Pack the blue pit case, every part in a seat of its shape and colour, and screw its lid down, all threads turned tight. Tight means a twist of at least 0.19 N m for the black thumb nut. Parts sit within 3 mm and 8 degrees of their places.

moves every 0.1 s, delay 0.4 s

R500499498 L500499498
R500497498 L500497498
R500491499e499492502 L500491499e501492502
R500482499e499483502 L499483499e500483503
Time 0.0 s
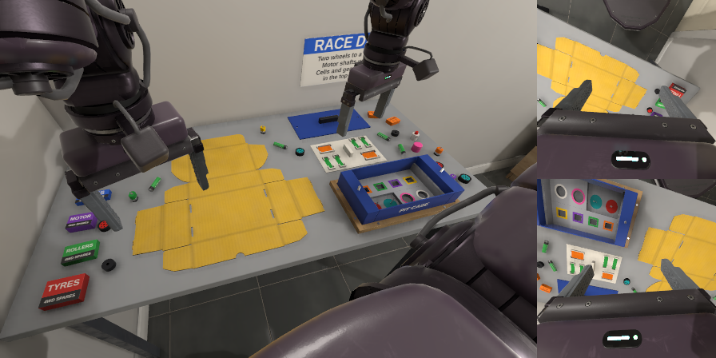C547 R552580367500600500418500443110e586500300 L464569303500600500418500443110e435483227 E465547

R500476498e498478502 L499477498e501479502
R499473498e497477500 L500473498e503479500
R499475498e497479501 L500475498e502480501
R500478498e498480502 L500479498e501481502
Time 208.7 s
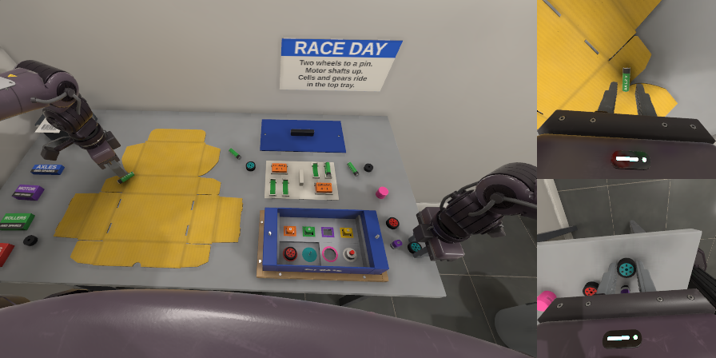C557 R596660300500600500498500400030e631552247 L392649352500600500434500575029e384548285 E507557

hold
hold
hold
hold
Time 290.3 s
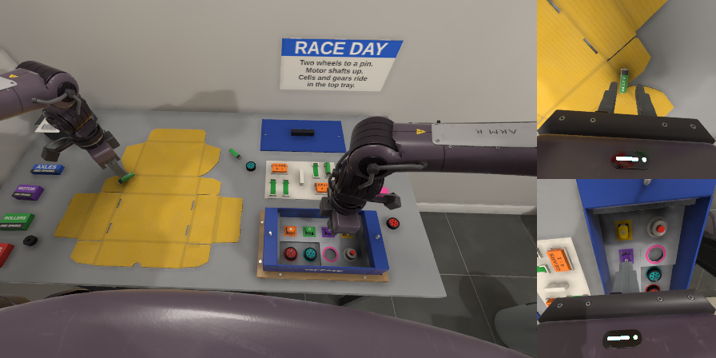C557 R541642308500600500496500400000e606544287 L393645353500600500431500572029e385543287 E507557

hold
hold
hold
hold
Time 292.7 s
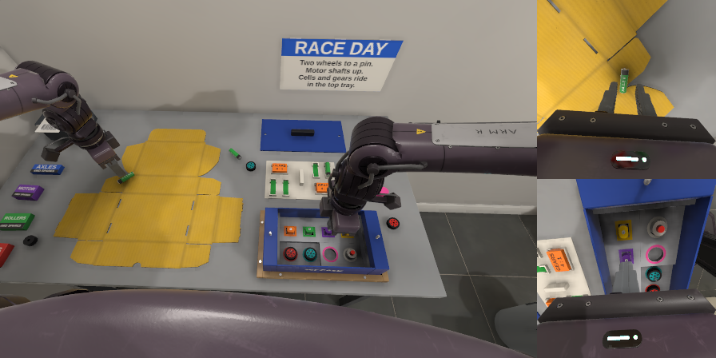C557 R541642308500600500496500400000e606544287 L393645353500600500431500572029e385543287 E507557

hold
hold
hold
hold
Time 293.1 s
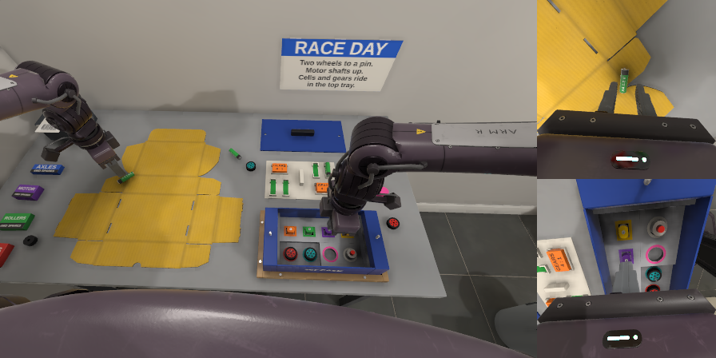C557 R541642308500600500496500400000e606544287 L393645353500600500431500572029e385543287 E507557

hold
hold
hold
hold
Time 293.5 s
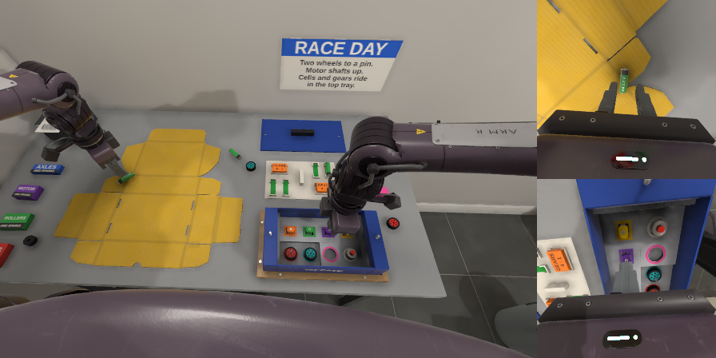C557 R541642308500600500496500400000e606544287 L393645353500600500431500572029e385543287 E507557

hold
hold
hold
hold
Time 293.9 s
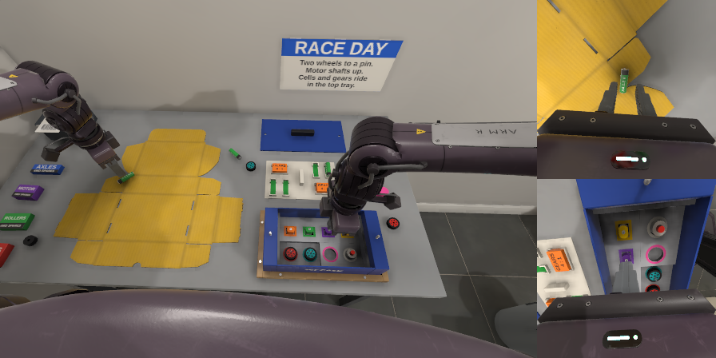C557 R541642308500600500496500400000e606544287 L393645353500600500431500572029e385543287 E507557

hold
hold
hold
hold
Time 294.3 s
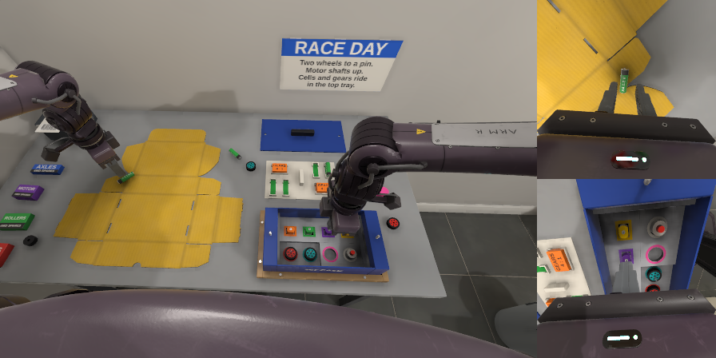C557 R541642308500600500496500400000e606544287 L393645353500600500431500572029e385543287 E507557

hold
hold
hold
hold
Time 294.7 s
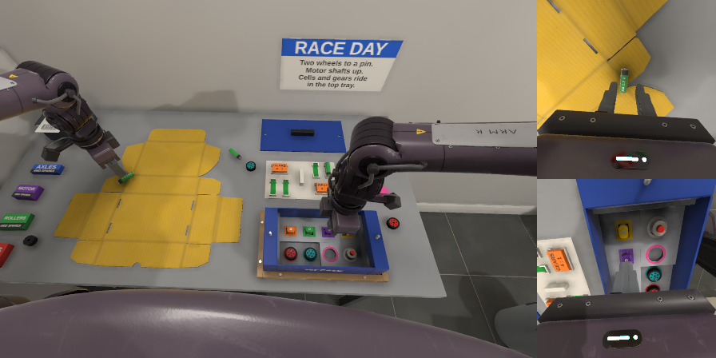C557 R541642308500600500496500400000e606544287 L393645353500600500431500572029e385543287 E507557

hold
hold
hold
hold
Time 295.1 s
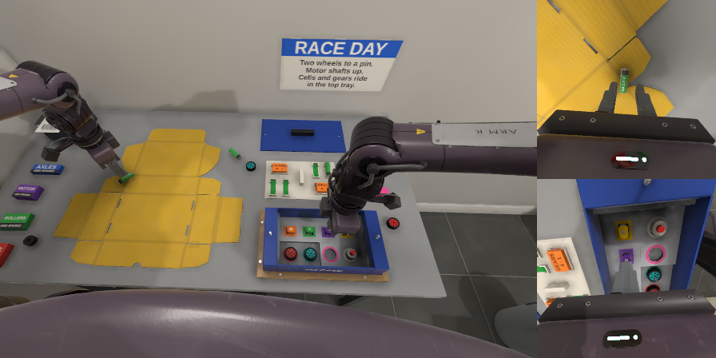C557 R541642308500600500496500400000e606544287 L393645353500600500431500572029e385543287 E507557

hold
hold
hold
hold
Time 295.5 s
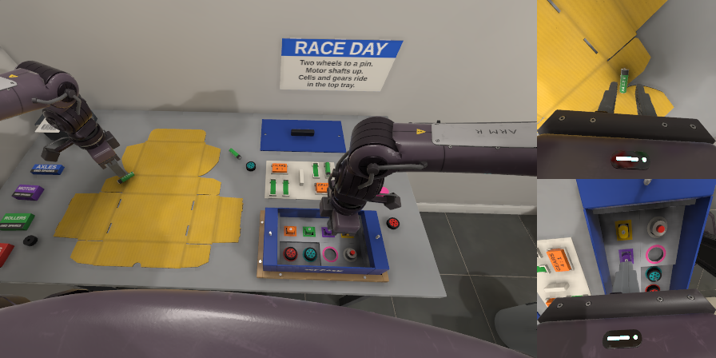C557 R541642308500600500496500400000e606544287 L393645353500600500431500572029e385543287 E507557

hold
hold
hold
hold
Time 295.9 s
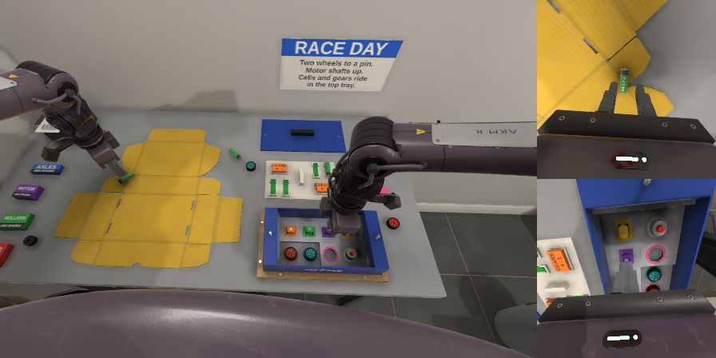C557 R541642308500600500496500400000e606544287 L393645353500600500431500572029e385543287 E507557

hold
hold
hold
hold
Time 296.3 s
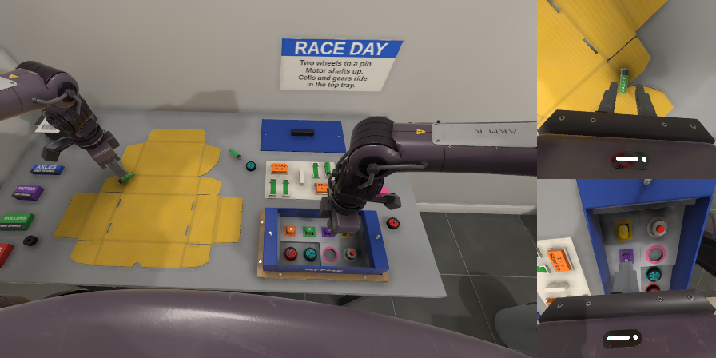C557 R541642308500600500496500400000e606544287 L393645353500600500431500572029e385543287 E507557

hold
hold
hold
hold
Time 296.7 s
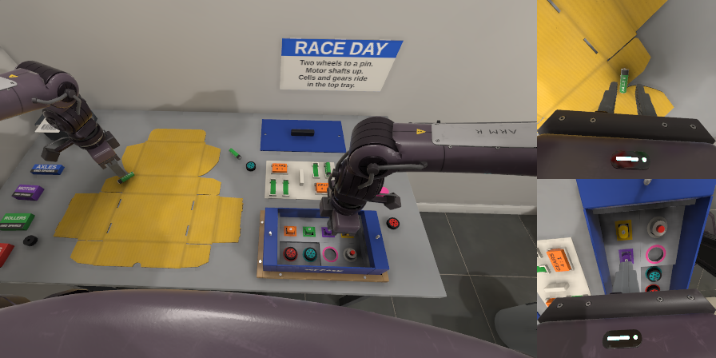C557 R541642308500600500496500400000e606544287 L393645353500600500431500572029e385543287 E507557

hold
hold
hold
hold
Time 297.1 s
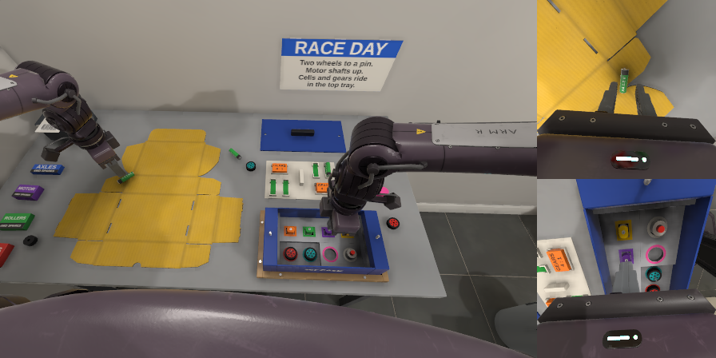C557 R541642308500600500496500400000e606544287 L393645353500600500431500572029e385543287 E507557

hold
hold
hold
hold
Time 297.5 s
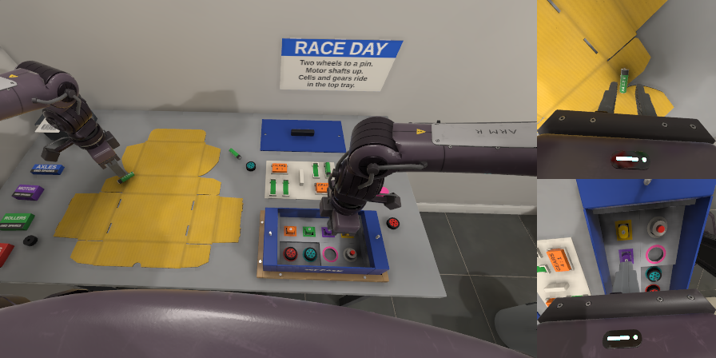C557 R541642308500600500496500400000e606544287 L393645353500600500431500572029e385543287 E507557

hold
hold
hold
hold
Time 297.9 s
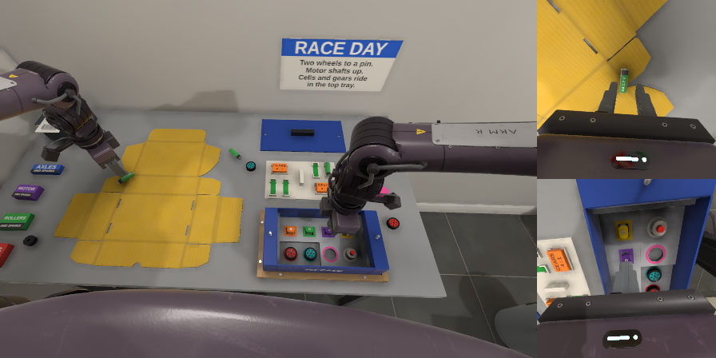C557 R541642308500600500496500400000e606544287 L393645353500600500431500572029e385543287 E507557

hold
hold
hold
hold
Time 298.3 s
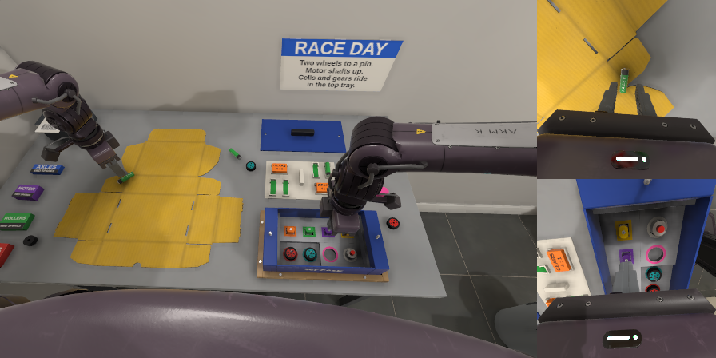C557 R541642308500600500496500400000e606544287 L393645353500600500431500572029e385543287 E507557

hold
hold
hold
hold
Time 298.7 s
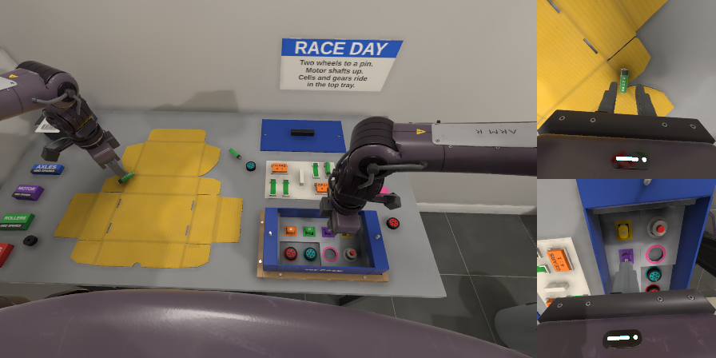C557 R541642308500600500496500400000e606544287 L393645353500600500431500572029e385543287 E507557

hold
hold
hold
hold
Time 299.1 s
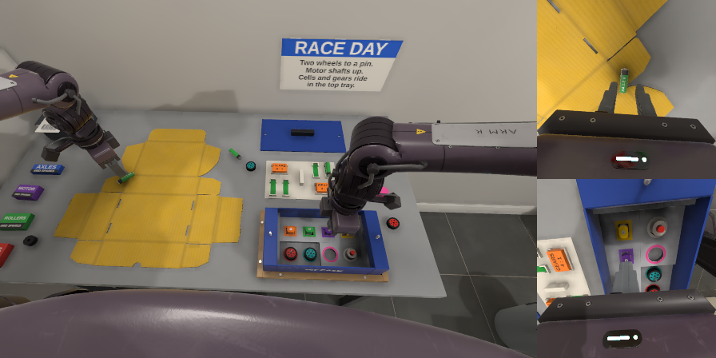C557 R541642308500600500496500400000e606544287 L393645353500600500431500572029e385543287 E507557

hold
hold
hold
hold
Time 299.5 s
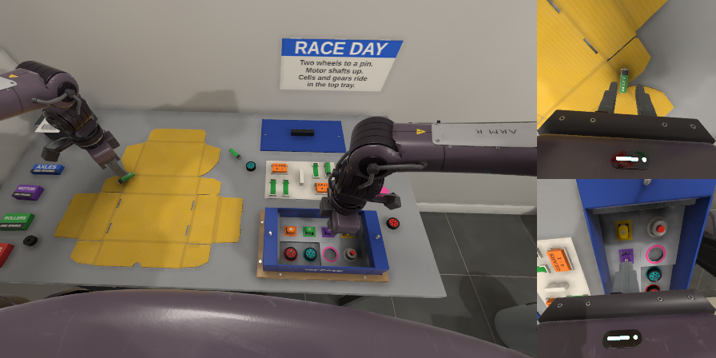C557 R541642308500600500496500400000e606544287 L393645353500600500431500572029e385543287 E507557

hold
hold
hold
hold
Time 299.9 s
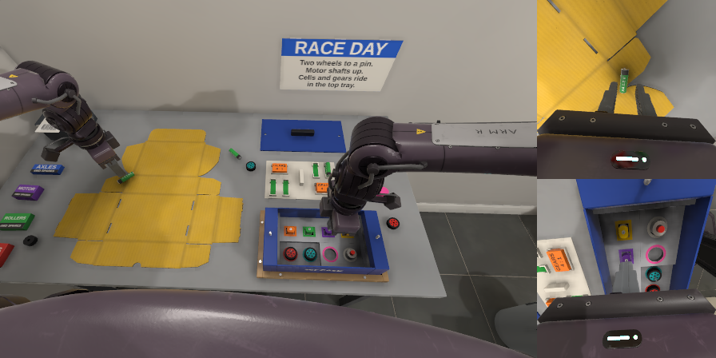C557 R541642308500600500496500400000e606544287 L393645353500600500431500572029e385543287 E507557

hold
hold
hold
hold
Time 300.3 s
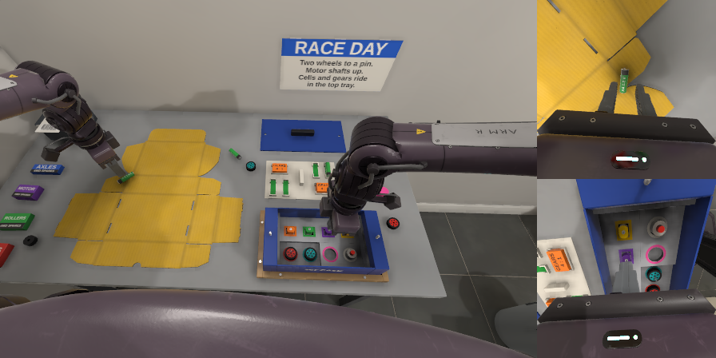C557 R541642308500600500496500400000e606544287 L393645353500600500431500572029e385543287 E507557

hold
hold
hold
hold
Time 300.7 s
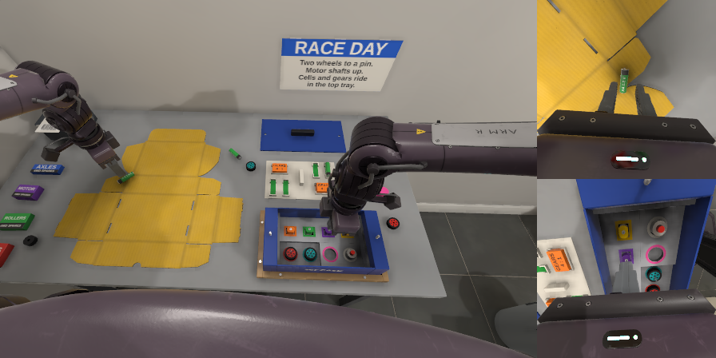C557 R541642308500600500496500400000e606544287 L393645353500600500431500572029e385543287 E507557

hold
hold
hold
hold
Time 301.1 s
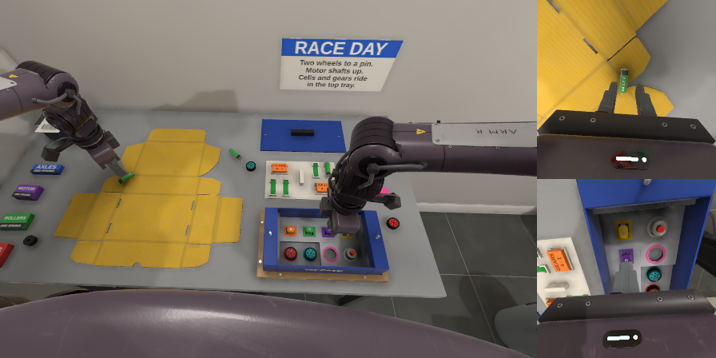C557 R541642308500600500496500400000e606544287 L393645353500600500431500572029e385543287 E507557

hold
hold
hold
hold
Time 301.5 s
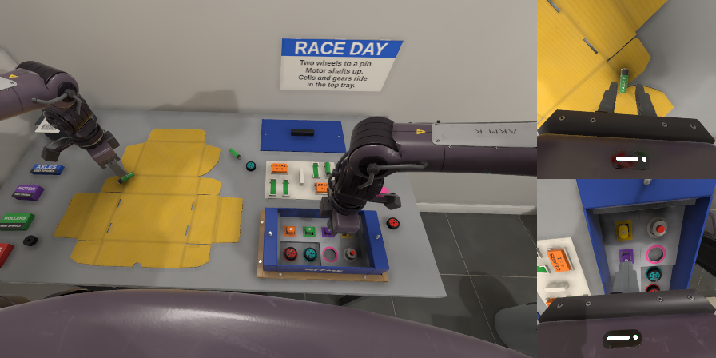C557 R541642308500600500496500400000e606544287 L393645353500600500431500572029e385543287 E507557

hold
hold
hold
hold
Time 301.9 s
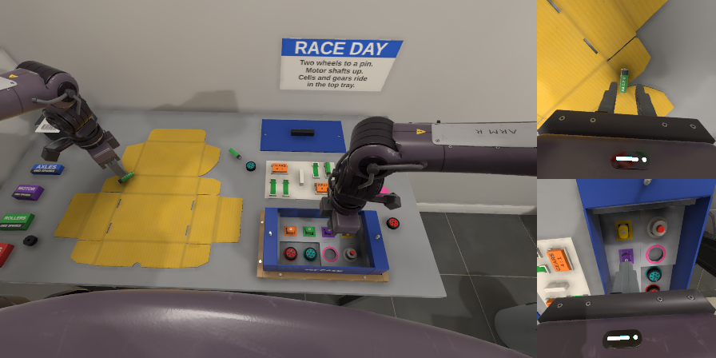C557 R541642308500600500496500400000e606544287 L393645353500600500431500572029e385543287 E507557

hold
hold
hold
hold
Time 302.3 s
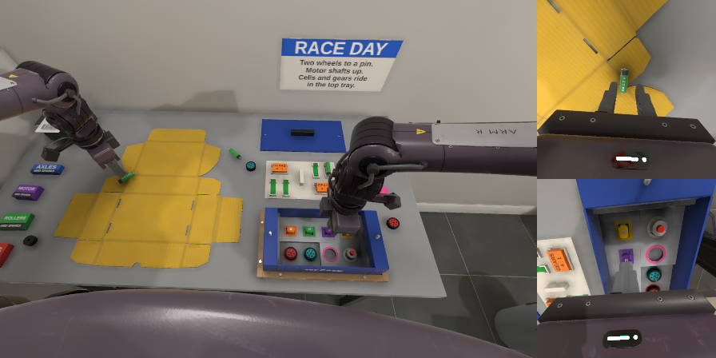C557 R541642308500600500496500400000e606544287 L393645353500600500431500572029e385543287 E507557

hold
hold
hold
hold
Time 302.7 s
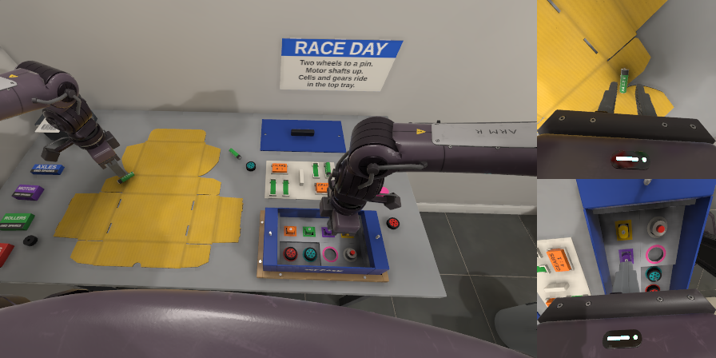C557 R541642308500600500496500400000e606544287 L393645353500600500431500572029e385543287 E507557

hold
hold
hold
hold
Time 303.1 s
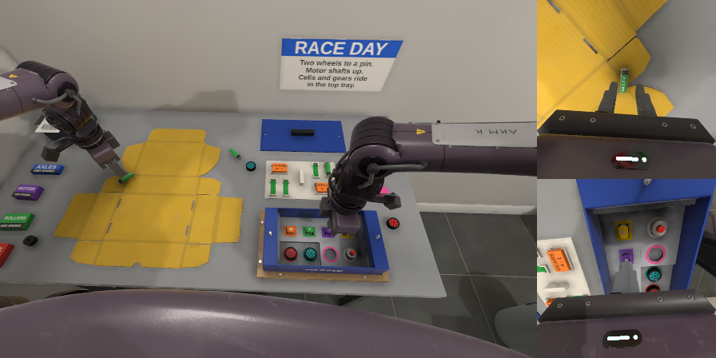C557 R541642308500600500496500400000e606544287 L393645353500600500431500572029e385543287 E507557

hold
hold
hold
hold
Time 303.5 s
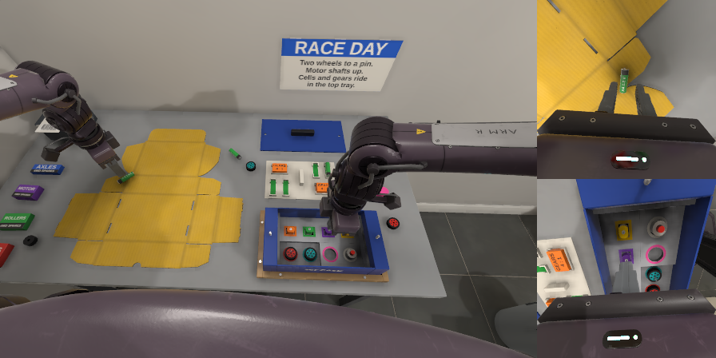C557 R541642308500600500496500400000e606544287 L393645353500600500431500572029e385543287 E507557

hold
hold
hold
hold
